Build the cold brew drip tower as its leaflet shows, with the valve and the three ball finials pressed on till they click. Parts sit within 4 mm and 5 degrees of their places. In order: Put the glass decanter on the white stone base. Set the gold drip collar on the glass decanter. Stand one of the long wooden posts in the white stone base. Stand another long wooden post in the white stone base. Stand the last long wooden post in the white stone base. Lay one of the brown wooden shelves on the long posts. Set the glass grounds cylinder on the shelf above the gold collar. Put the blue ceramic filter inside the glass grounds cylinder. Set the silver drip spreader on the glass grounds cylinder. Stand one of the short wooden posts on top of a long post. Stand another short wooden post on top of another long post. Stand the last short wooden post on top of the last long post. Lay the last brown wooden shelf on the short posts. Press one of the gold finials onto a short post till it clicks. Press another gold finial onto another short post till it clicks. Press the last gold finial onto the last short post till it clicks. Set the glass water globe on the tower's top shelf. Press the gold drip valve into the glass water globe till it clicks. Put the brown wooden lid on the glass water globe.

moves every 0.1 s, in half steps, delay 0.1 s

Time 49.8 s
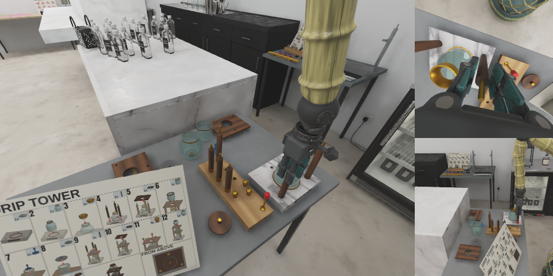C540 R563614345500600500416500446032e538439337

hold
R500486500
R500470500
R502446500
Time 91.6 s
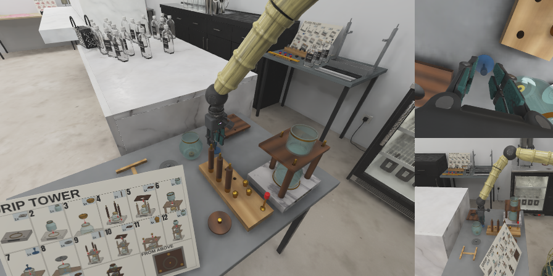C540 R508640413500600500416500445034e569485379

hold
R500498500500500500466
hold
hold
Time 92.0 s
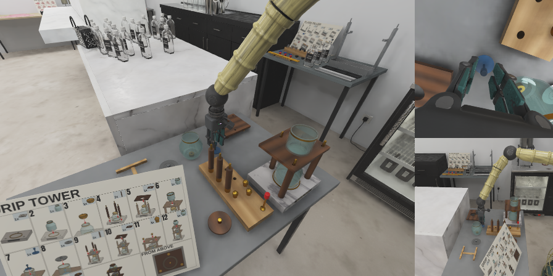C540 R508640413500600500416500445018e569485379

hold
hold
hold
hold
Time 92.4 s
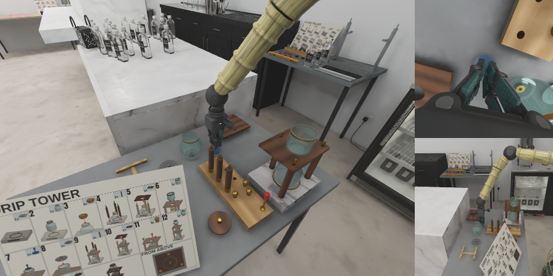C540 R508640413500600500416500445007e569485379

hold
R500486498
R501468498
R510442491
R521420485e528426497
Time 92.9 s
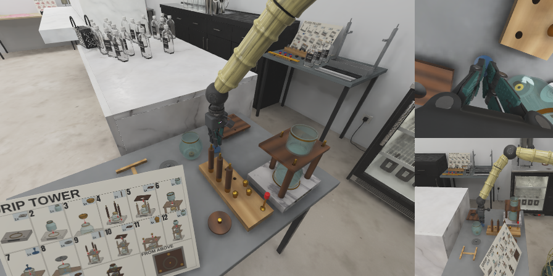C540 R508637413500600500416500445007e569482379

R535410473e540410494
R545410466e545408491
R551412463e549408488
R554412460e550408484
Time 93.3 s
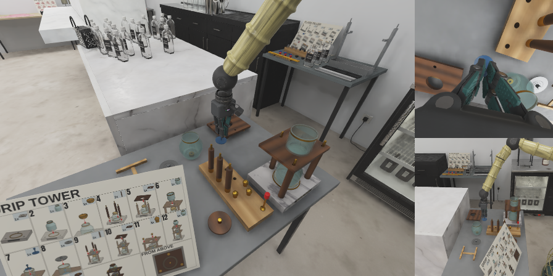C540 R515619408499600501416500445007e577463378

R556414458e551410479
R556416458e552416475
R557418457e555418472
R559418457e558420469
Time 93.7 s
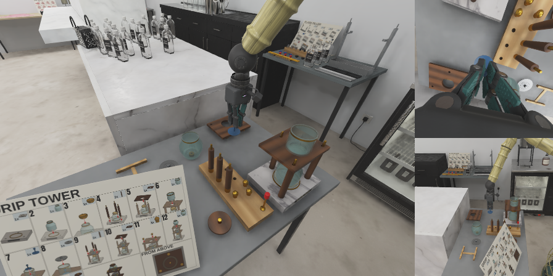C540 R527601399499600500417499445007e589443373

R561420454e562422466
R563422454e563426464
R564426451500502498500e564428460
R566430449e565432455
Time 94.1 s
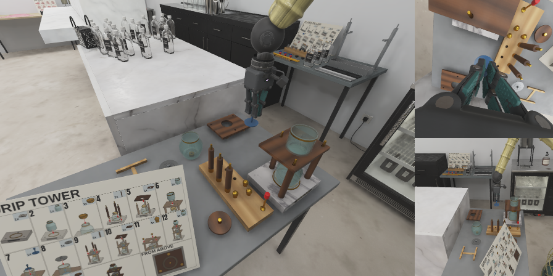C540 R541581388499600500417499445007e606421363

R571436446e565436453
R575444445e565442453
R580460441e557448453
R582476439e544456454
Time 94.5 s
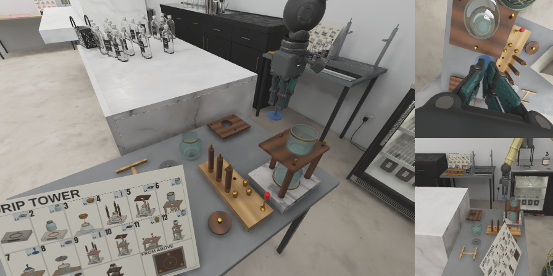C540 R555569377499600501416499445007e617411355

R573496445e522468464
R559516455e499482480
R537526473
R516526488
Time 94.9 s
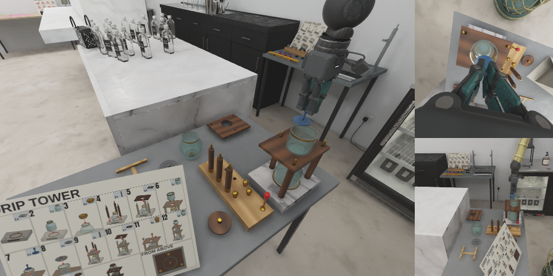C540 R571568365499600500416500445007e622403347

R503516497
R500504498
R501498498
hold
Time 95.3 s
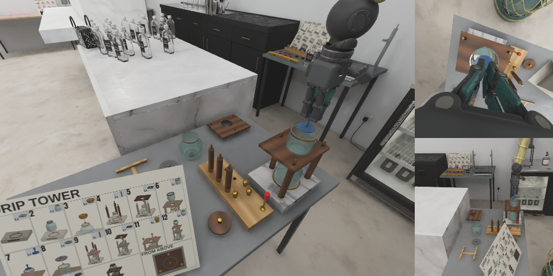C540 R572572364500600500416500445007e618404347

R500500500
R498512499
R498524499
R498534499
